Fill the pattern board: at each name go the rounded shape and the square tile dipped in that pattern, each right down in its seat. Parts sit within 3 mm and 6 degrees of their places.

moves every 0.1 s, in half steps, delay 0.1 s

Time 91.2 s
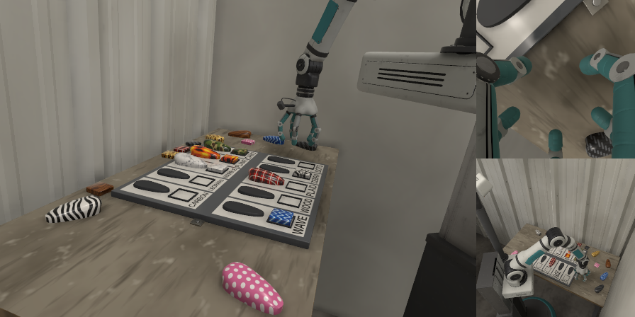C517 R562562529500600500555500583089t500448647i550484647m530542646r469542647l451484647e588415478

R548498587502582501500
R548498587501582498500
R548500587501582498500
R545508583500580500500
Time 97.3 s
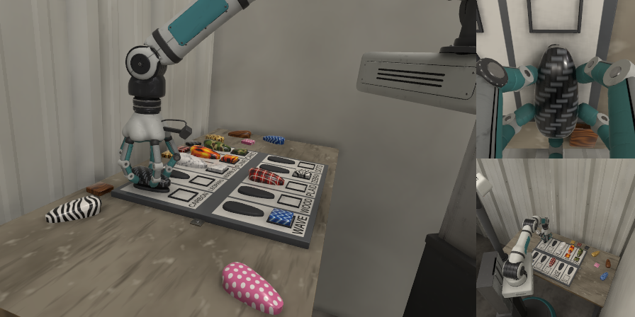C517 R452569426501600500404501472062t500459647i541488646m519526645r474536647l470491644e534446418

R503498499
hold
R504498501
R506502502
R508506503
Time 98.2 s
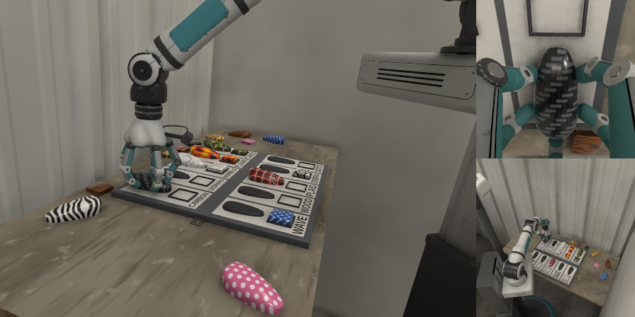C517 R453572426500600500404500471062t500459647i541488646m519526644r474536647l470491644e534448419

hold
hold
hold
R503500499t500506498i491499498m497498499r505492498l503502499
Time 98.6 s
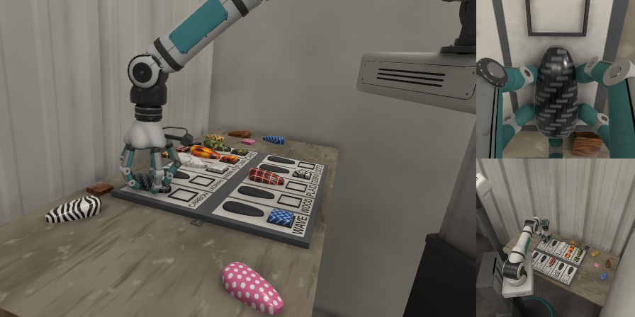C517 R453573426500600500404500471062t500459647i541488646m519526644r474536647l470491644e534448419

Rt500499500i499500500m500499500r500499500l501500500
Ri501500500m500501500r500501500l499500500
R503498499m500501500r500501500
Rt500499500i500499500m500501500r500501500l498500500
R503494499i500499500m500501500r499501500l498500500
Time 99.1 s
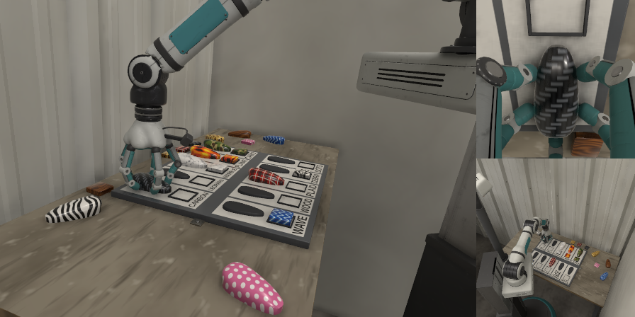C517 R453573426500600500404500471066t500457647i544488647m521527645r474537647l469490645e534448419

R503482499t500495500i504497500m503505500r497504500l494499500
R506470499t500491500i508495500m508512501r494508500l487496501
R516454494i508496500m509512502l485495502
R528448490t500496500i504498500m507510502r497504500
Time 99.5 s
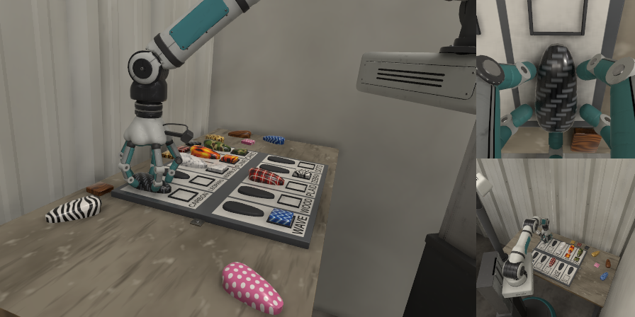C517 R453569426500600500404500471079t500450647i548485647m525534645r470542647l461488645e535442418

R529452488i500499500m504505501r499500500l493497501
R526466491i498500500r501499500
R515482496r501498500
Rm500501500r502498500l499500500
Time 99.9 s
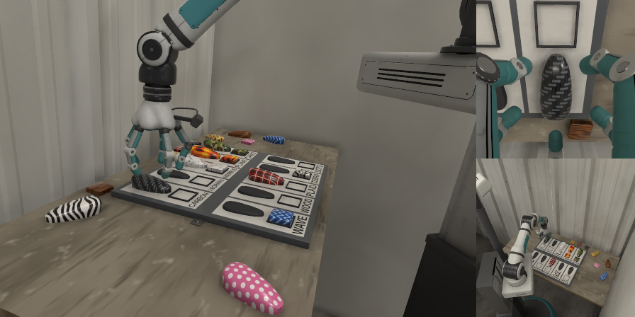C517 R458560424500600500404500471088t500448647i550483647m530541647r468544647l452484647e538433417

R503498499l499500500
hold
hold
B506499500
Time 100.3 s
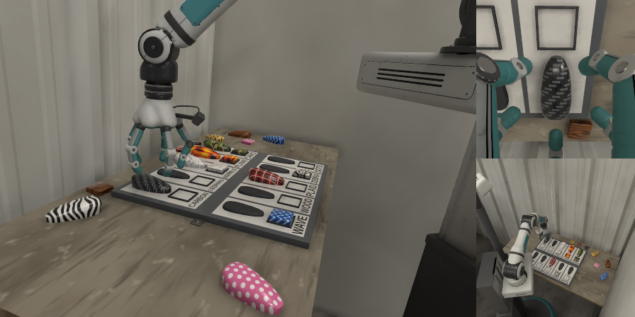C517 R458560424500600500404500471087t500448647i549484647m530541647r470542647l452484647e538433417

B516498500
B527497500
B537496500
B544495500
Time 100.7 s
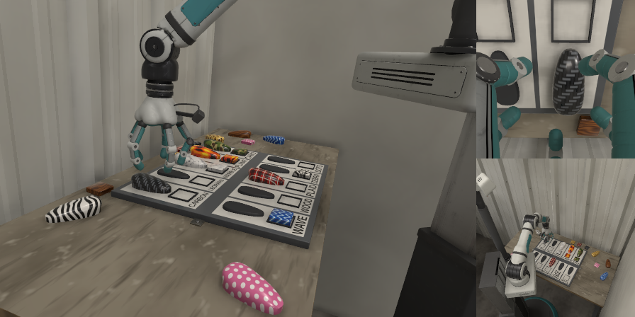C517 R457560431500600500404500471087t500448647i549484647m530541647r470542647l451484647e537433423

B547495501
B547495501
B545495500
B539496500
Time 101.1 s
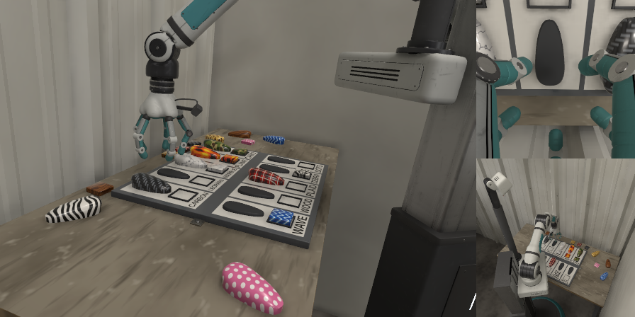C517 R454560452500600500404500471087t500448647i549484647m530541647r470542647l451484647e534433443

R504498498 B531497500
B522498500
B511498500
hold
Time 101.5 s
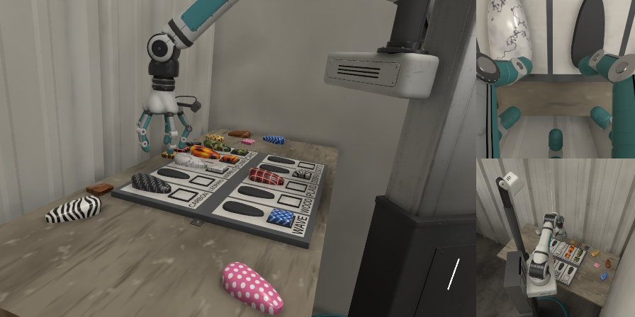C517 R452560465500600499404500471087t500448647i549484647m530541647r470542647l451484647e532433458

hold
hold
hold
hold
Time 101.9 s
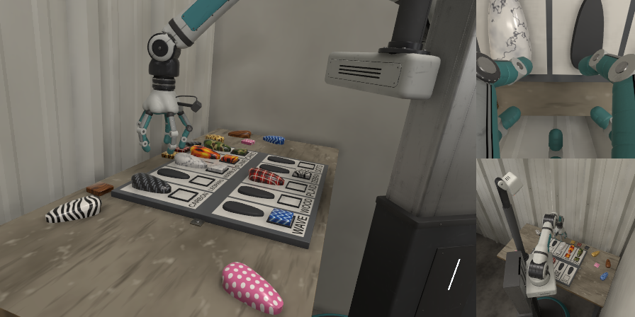C517 R453560464500600500404500471087t500448647i549484647m530541647r470542647l451484647e532433457

hold
hold
hold
R506494509500496500500t500499500i501500500m501501500r499501500l499500500
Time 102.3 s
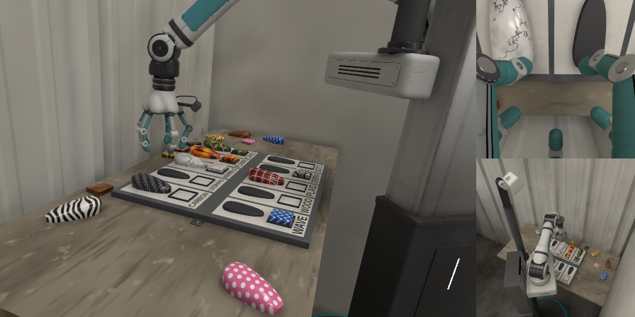C517 R453560464500600500404500471087t500448647i549484647m530541647r470542647l451484647e532433458

R511488524500490500500
R518486545500482500500
R526486565500472500500
R534490590500462500500
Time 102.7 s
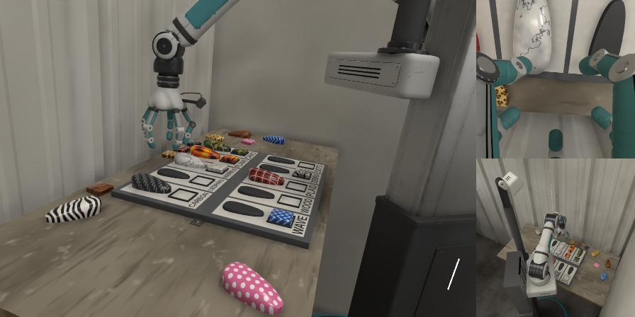C517 R455558471500600500408500462089t500447647i550484647m530542647r469543647l451484647e533431460

R540496609500456500500
R543498620500452500500
R545498624500448500500
R547498625502446501500
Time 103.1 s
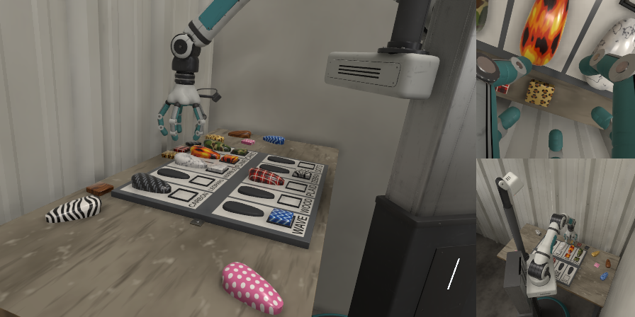C517 R463558495500600499426500433089t500447647i550484647m531542647r469543647l451484647e537427472

R546498622502446501500
R546496622500448500500
R545498624501448498500
R545498624503448499500
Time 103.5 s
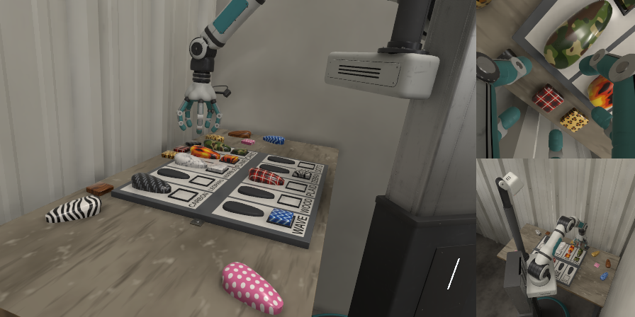C517 R473558522500600499457499410089t500447647i550484647m531542647r469543647l451484647e542428486

R544498621502448501500
R542504610502452501500
R538514595502458501500
R529530572500468500500
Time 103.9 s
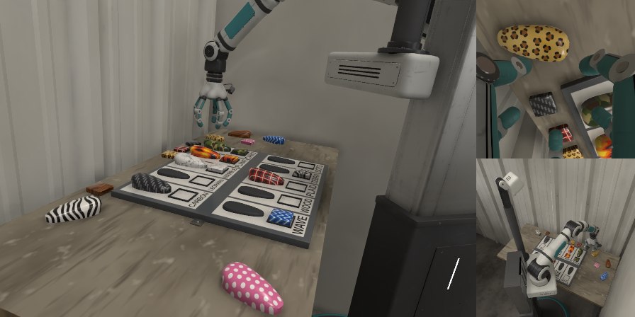C517 R483559550500600499496499400089t500447647i550484647m531542647r469543647l451484647e548435501

R521542552500478500500
R513540528503488499500
R507530512
R503514499502498501500
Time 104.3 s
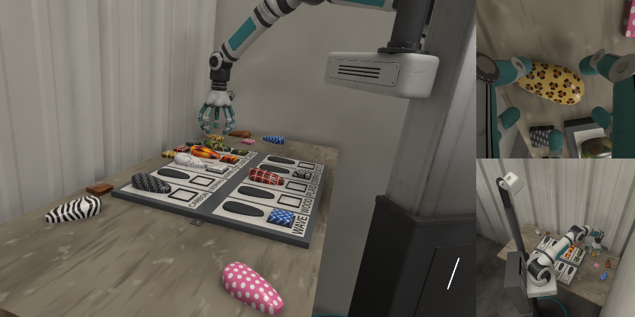C517 R485567557501600500507500400089t500447647i550484647m531542647r469543647l451484647e548442505

hold
hold
hold
R501512498
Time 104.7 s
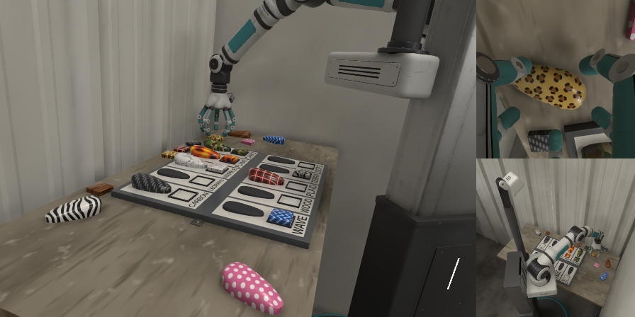C517 R485569557501600500508500400089t500447647i550484647m531542647r469543647l451484647e548444506

R503526499
R503530499
R504524498
R502518497
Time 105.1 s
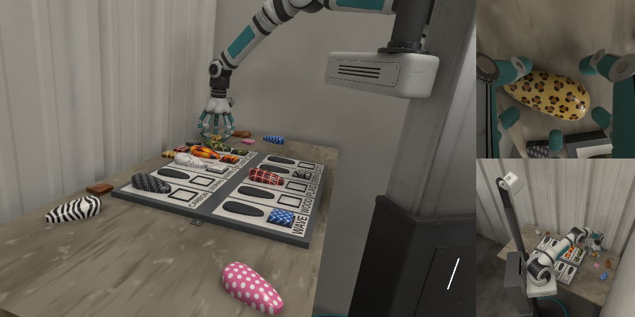C517 R485575558501600500508500400089t500447647i550484647m531542647r469543647l451484647e548449506

R502512497
R503506499
R503500499
hold
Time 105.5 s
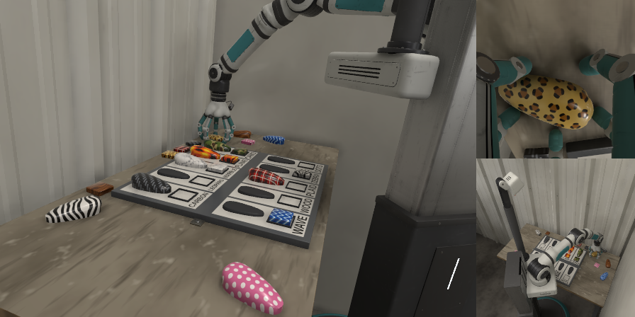C517 R485577558500600500508500400089t500447647i550484647m531542647r469543647l451484647e547451506

hold
Rt500504500i497501500m498497500r502497500l503501500
Rt500507500i493502500m496494500r504494500l507502500
Rt500510500i490503500m494491500r506492500l510503500
Rt500511500i489504500m493490500r507490500l511504500
Rt500502499i498501499m498498499r502498499l502501499
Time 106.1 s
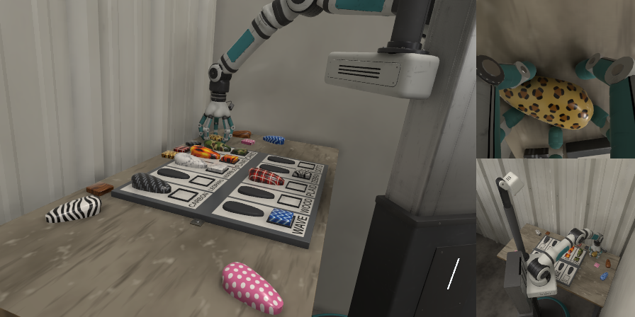C517 R485577557500600500508500400073t500456647i541486647m527536647r474536647l458487647e547451506

Rt500505498i495502498m495494497r503495498l507502498
Rt500508497i491503496m491488495r505492496l513503496
Rt500511497i488504496m490486495r507490496l515503496
R501488498m491487496
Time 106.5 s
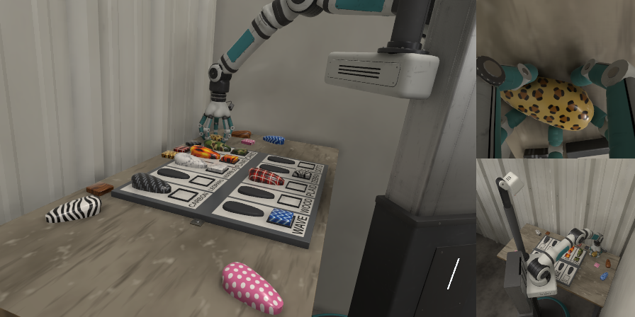C517 R485577557500600500508500400065t500457646i533489644m526535646r479528644l459488646e547451506

R502474497
R501456488500506500500i498501500r502499500l514502496
R497440476500516500500
R492438454500530500500l514501496
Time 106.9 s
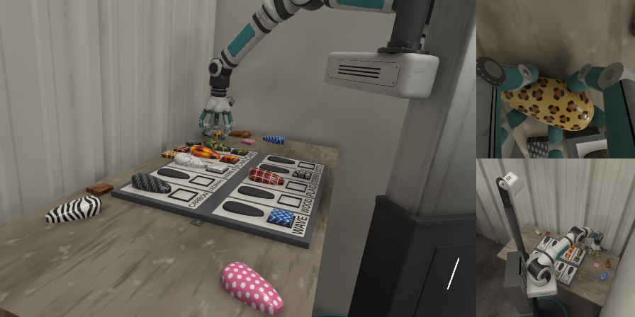C517 R485571556500600500504500400063t500457646i531490643m526535646r481526643l459488646e548446506

R488446432500546500500
R483464410500562500500
R478482392500574500500
R476494381498582499500
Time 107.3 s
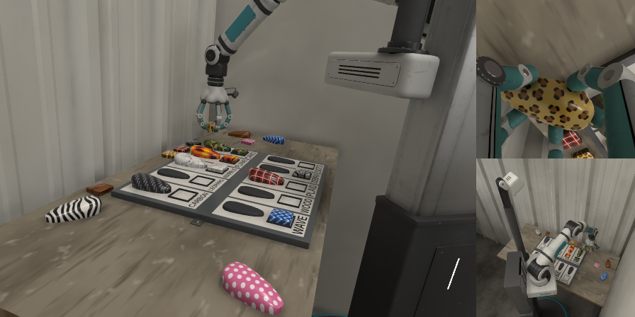C517 R481561540500600500467500406063t500457646i531490644m526535646r481526643l459488646e546433498

R475498380498584499500
R476498381500584500500
R478496382499584502500i497502499m490488496r501498499l514500496
R478498382499582502500
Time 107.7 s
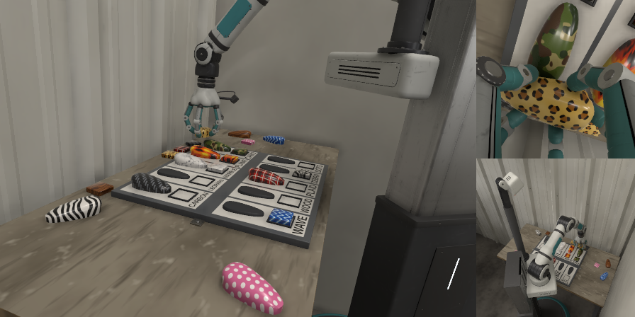C517 R475561514500600500418501443063t500457646i531490644m526535646r481526643l459488646e542427486

R477498384500582500500
R477498384500582500500
R478498385499582502500
R478496385499580502500m491487496r502498499l515499496
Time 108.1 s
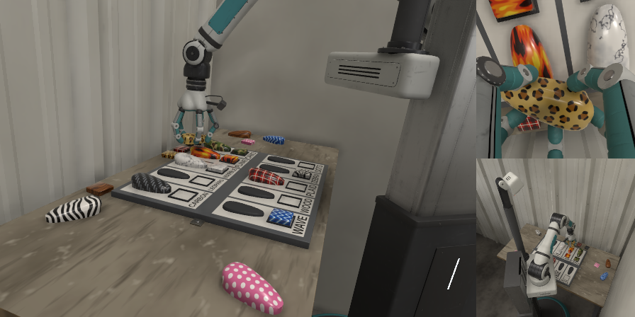C517 R469561486500600500400500508063t500457646i531490644m525536646r480526643l459488646e538424469

R477496384497580501500
R476498385497580501500
R480502393500576500500
R482508404500568500500
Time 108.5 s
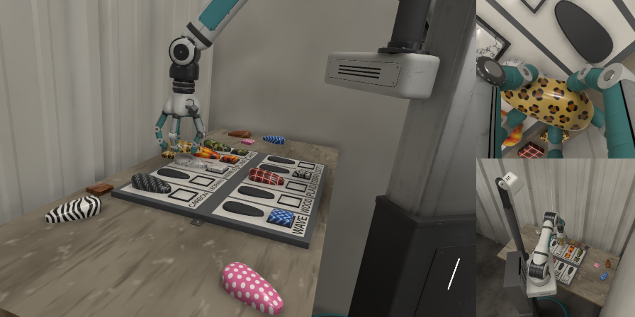C517 R464561464500600500417500556063t500457646i531490644m525535646r480526643l459488646e536424460

R487522426499552502500
R490532450499538502500
R497534472499522502500
R499526487499508502500
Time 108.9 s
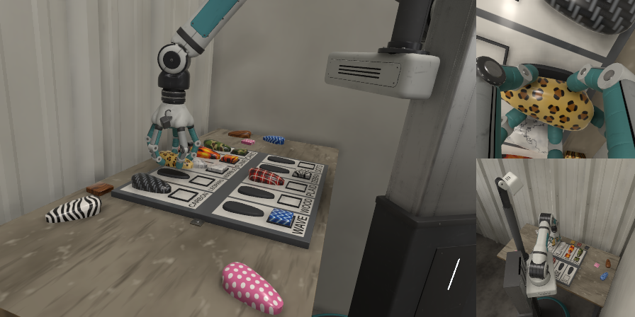C517 R461567450500600500442500582063t500457646i531490644m525535646r480526643l459488646e533429451

R502512497
hold
R502498501
hold
hold
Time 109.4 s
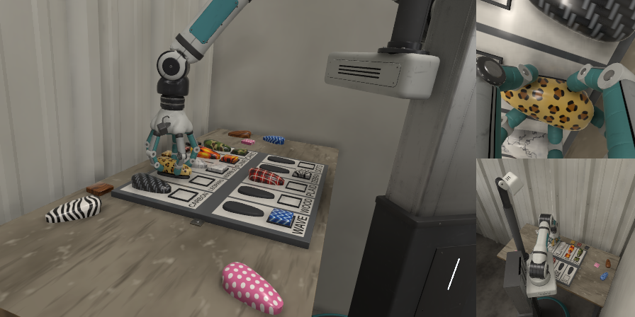C517 R461570449499600500443500582063t500457646i531490644m525535646r480526643l459488646e532432450

hold
hold
R502498501i496502498m492487496r503499499l515498496
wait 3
R504502501500502500500
R504506501
R503510499500502500500
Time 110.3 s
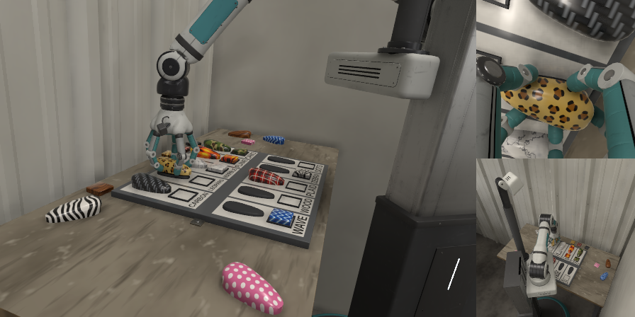C517 R461570449499600500444500583063t500457646i531490643m526535646r481526643l459487646e532432450

R502510501
R502506501
R503504499
R503502499
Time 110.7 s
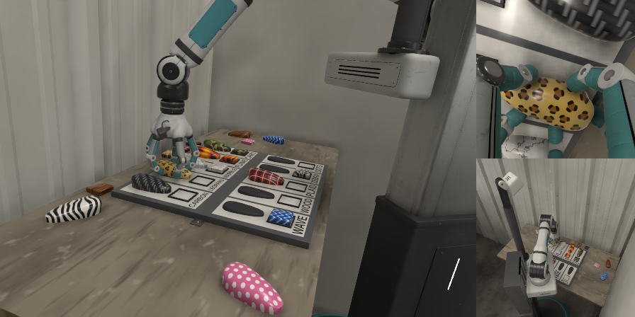C517 R461572449499600500444500583063t500457646i531490643m526535646r481526643l459487646e531434450

hold
hold
R503500499t500505499i498501499m496494499r501499500l508499499
Rt500499500i499500500m499500500r500499500l501500500
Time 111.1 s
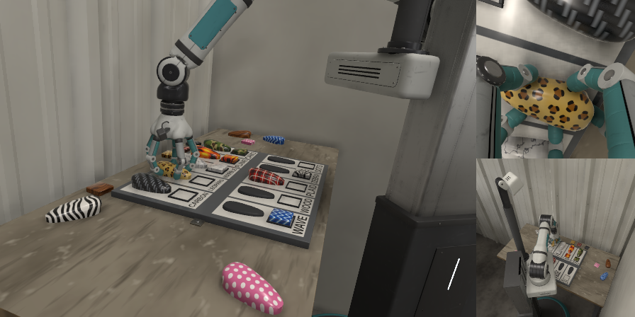C517 R461573449499600500444500583063t500457646i531490643m526535646r481526643l459488646e531435450

Ri501500500m500501500r500501500l499500500
R503498499t500499500i501500500r500501500
R503496499i501500500m501500500r499501500l499499500
R503492499t500499500i501500500m501500500r499502500
R504482501t500495500i505498501m503503500r497505501l496497500
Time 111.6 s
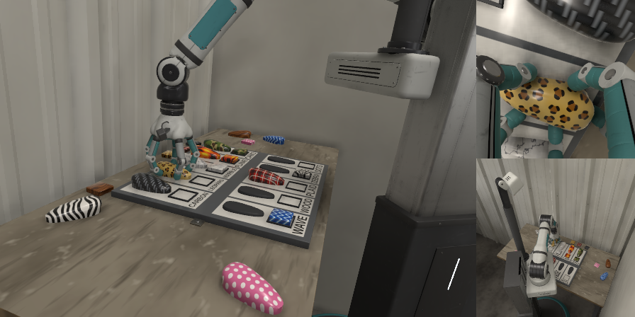C517 R461573449500600500444500583067t500455646i532490644m527537647r480527643l457488646e531435450

R505470503t500490500i514495502m506507500r492512502l491495500
R506458516500506500500t500492500i515495502r491512502l493497500
R514454533500512500500t500496500i513496502m503504500r492510502l496498500
R523462559500518500500m500501500
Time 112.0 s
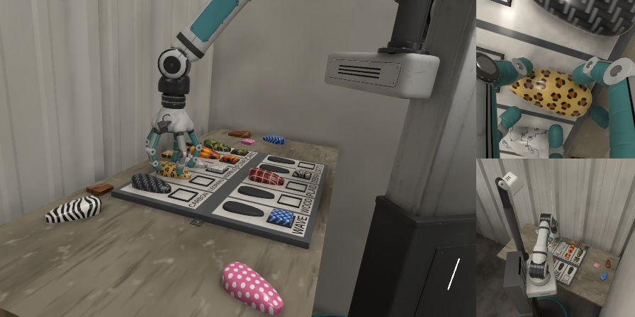C517 R462567451499600500446500584084t500447646i542486645m531542647r474536645l451484646e533430451

R530474580500524500500t500501500m499499500r498503501
R538488602500532500500
R545496617500538500500r499501500
R549498624500540500500
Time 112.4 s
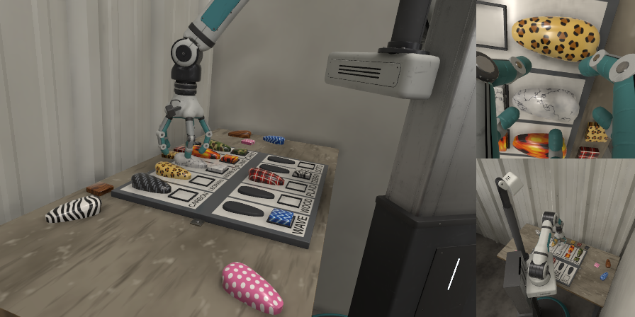C517 R468562467499600500462500592089t500447646i549484646m532543647r470542646l450484646e536423460

R548498626500542500500
R548498626501542498500
R548498626501540498500
R549498624501540498500
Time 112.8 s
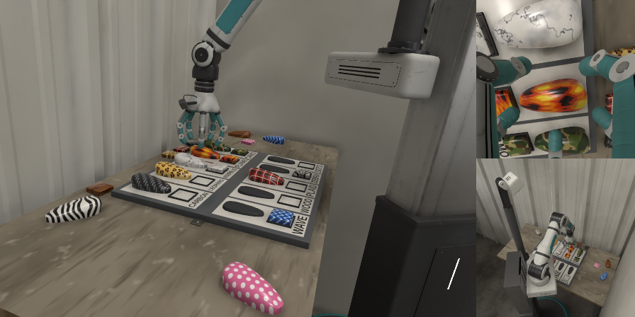C517 R479562498500600500496500600089t500447646i549484646m531543647r469542646l450484646e542420478

R549498624502540501500
R548498626502540501500
R548496626501542498500
R549496624501542498500
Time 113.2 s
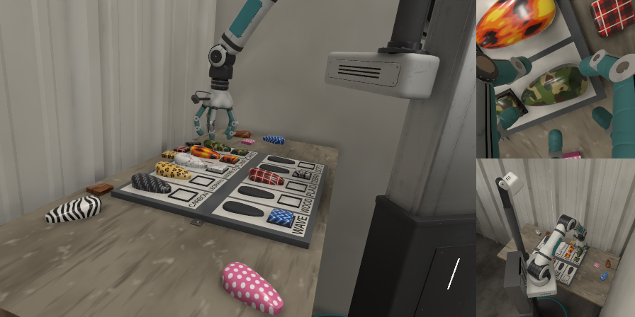C517 R489562525499600500526501597089t500447646i549484646m531543647r469542646l450484646e548422493

R549498624502540501500
R548498626502540501500
R549498624501540498500
R549498624501540498500
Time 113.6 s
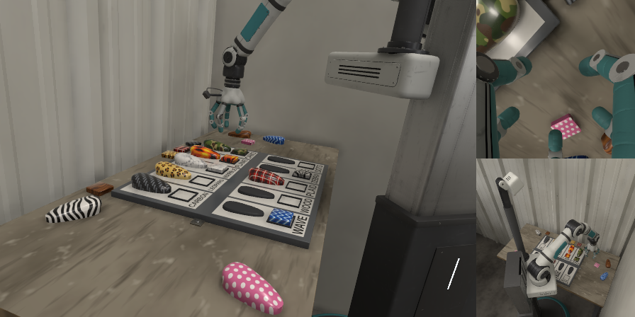C517 R498562549499600500551501586089t500447646i549484646m531543647r469542646l450484646e554426503

R548498623502540501500
R543500613502538501500
R538502598503532499500
R531514576503524499500
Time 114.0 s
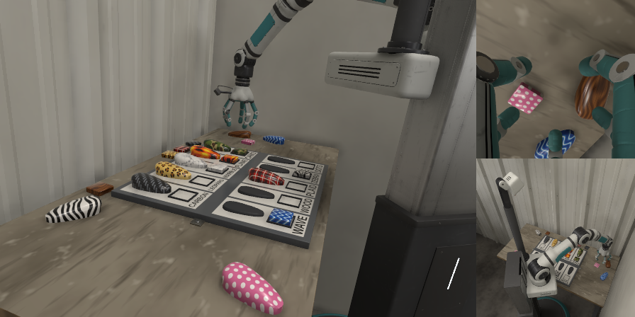C517 R509562579500600500576500565089t500447646i549484646m531543647r469542646l450484646e562438517

R522524553502518501500
R514528529500510500500
R507522512
R503512502502500501500
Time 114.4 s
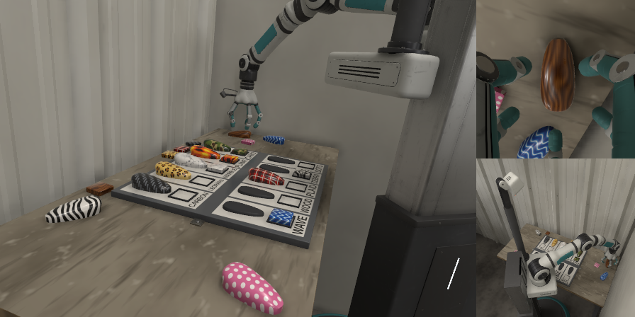C517 R513567589500600500583500556089t500447646i549484646m531543647r469542646l450484646e563448521

hold
hold
hold
R502498497
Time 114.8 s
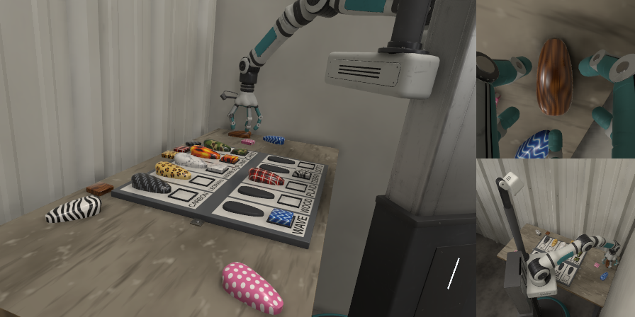C517 R513569589500600500583500556089t500447646i549484646m531543647r469542646l450484646e563448521

hold
R502504497
R499518497
R499528497
R502528497
R504522498
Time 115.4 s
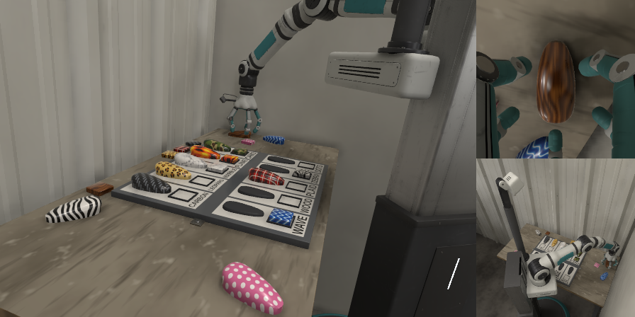C517 R513572589500600500583500556089t500447646i549484646m531543647r469542646l450484646e563451521

R503518499
R501510498
hold
hold
